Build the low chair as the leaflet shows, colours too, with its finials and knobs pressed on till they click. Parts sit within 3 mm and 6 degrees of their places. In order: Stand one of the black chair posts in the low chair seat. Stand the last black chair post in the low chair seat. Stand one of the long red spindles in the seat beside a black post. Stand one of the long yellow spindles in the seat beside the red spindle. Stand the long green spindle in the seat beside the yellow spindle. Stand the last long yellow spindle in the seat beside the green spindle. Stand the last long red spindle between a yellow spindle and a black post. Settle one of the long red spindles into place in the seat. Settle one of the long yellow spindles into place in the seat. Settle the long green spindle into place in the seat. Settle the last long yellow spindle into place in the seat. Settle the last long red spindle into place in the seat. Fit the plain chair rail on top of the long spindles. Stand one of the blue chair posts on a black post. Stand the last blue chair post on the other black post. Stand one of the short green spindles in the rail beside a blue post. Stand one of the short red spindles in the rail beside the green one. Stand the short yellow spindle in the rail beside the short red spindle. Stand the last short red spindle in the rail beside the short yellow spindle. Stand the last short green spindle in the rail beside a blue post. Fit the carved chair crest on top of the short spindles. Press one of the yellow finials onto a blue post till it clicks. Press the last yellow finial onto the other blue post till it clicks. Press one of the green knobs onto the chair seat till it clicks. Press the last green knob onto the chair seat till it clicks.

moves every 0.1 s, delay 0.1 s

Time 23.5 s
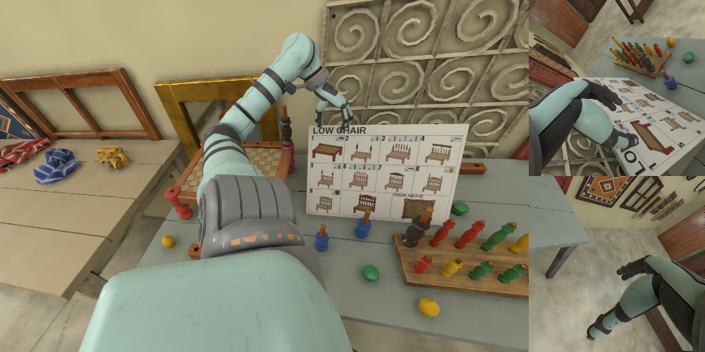C544 R625576196500600499599500517081t513490603i518589604m503590605e565591205 L536586381496600501410495543050t512492604i520429605m506429605e464572356 E581543

L532510458499517498500
L532510458499517498500
L532510458499516499500e529511502
L532510457499515499500
L532510457499515498500
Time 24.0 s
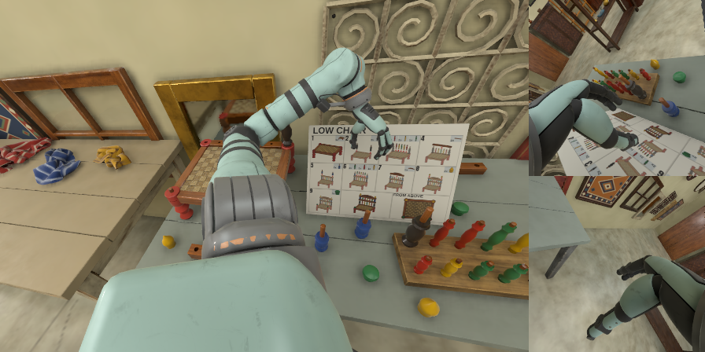C544 R625576196500600499599500517081t513490603i518589604m503590605e565591206 L553592359497600501427497569050t512492604i520429605m506429605e476576358 E581543

L532510458500515498500
L532509458499514498500
L532510458499513498500e541514493
L529511462499511498500e539517490
L525511467499509499500e533515489
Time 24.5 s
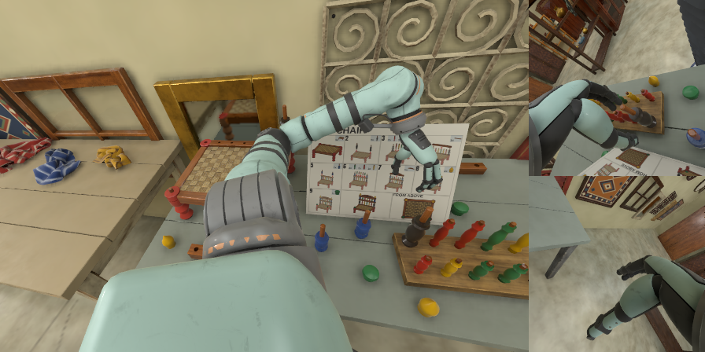C544 R625575196500600499599501517081t513490603i518589604m503590605e565591206 L571598337499600501448499586050t512492604i520429605m506429605e495580358 E581543

L517514477500507499500e523515489
L509516486500505498500
L503510493
hold
L499499499500500500500
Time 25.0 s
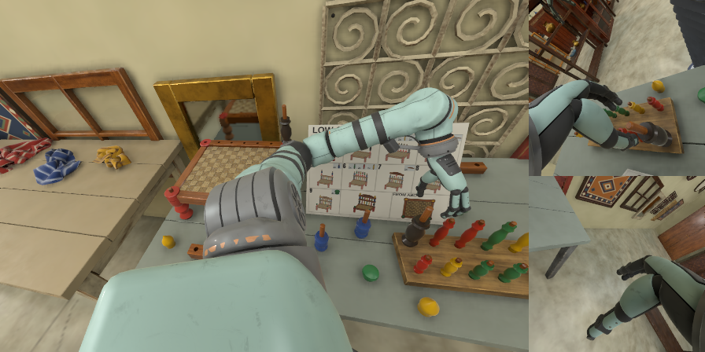C544 R625575196500600499599501517081t513490603i518589604m503590605e565590206 L579606326500600500459500591050t512492604i520429605m506429605e504587353 E581543

L499498499
L499499499
L501506501
L502515503501499500500
L501523502
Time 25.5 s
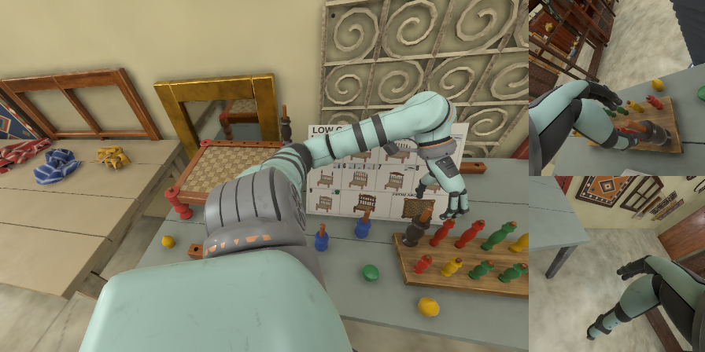C544 R625575196500600499599501517081t513490603i518589604m503590605e565590206 L580609327500600500458500591050t512492604i520429605m506429605e505588353 E581543

L500528500
L499528499
L499524499e498517488
L499518499
L499512499
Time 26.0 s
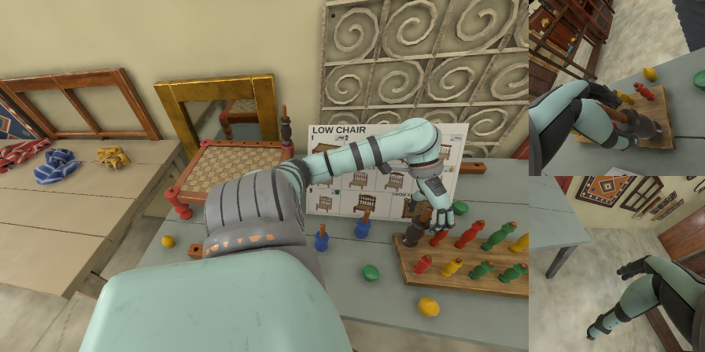C544 R625575196500600499599501517081t513490603i518589604m503590605e565590206 L580624327500600500458500591050t512492604i520429605m506429605e503596347 E581543

L499505499
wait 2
Lt500497500i500503500m500503500
Lt500495500i500505500m500505500
hold
Lt500495500i500505500m500505500
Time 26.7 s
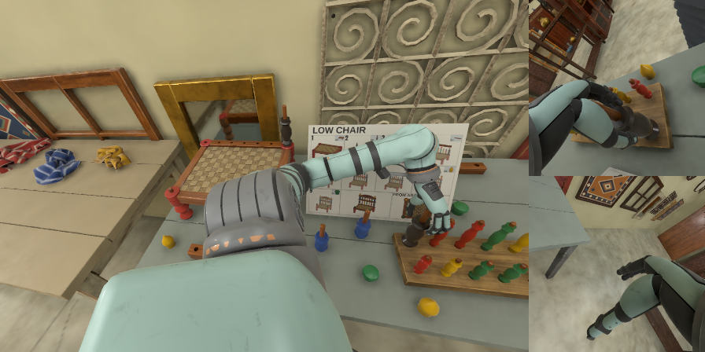C544 R625575196500600499599501517081t513490603i518589604m503590605e565590206 L580626328500600501458499591044t513489605i520433605m506432605e503598346 E581543

Lt500496500i500505500m500505500
Lt500496500i500505500m500505500
Lt500496500i500505500m500505500
Lt500496500i500506500m500505500
Lt500501500i500506500m500499500
Lt501491498i499504499m500503499
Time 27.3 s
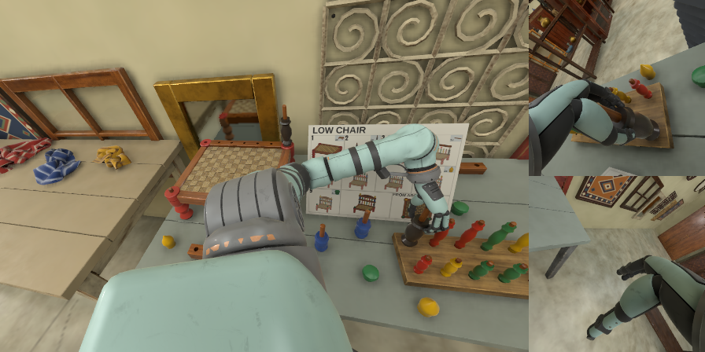C544 R625575196500600499599501517081t513490603i518589604m503590605e565590206 L580626328500600501458499591032t513484605i520440606m506439605e503598346 E581543

Lt502481496i499507498m500507498
Lt502477494i499508497m499510497
L499496499t501483496i499508498m499507498
L499486499t501483496i499510498m499509498
L499474499500499500500t501483496m500509497
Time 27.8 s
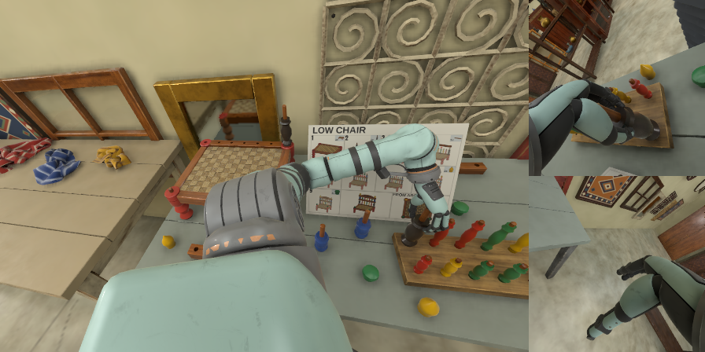C544 R625575196500600499599501517081t513490603i518589604m503590605e565590206 L580626328500600500458499591029t513482604i520440605m505440605e503598346 E581543

L497463500500496500500t501482495m500510497
L493456503500492500500t502479494i498511497m500511496e496479514
L484454509500488500500t502477493i498512497m500512496e485478516
L475455515500485500500t502476493e474475517
L467463521500483500500i499513497
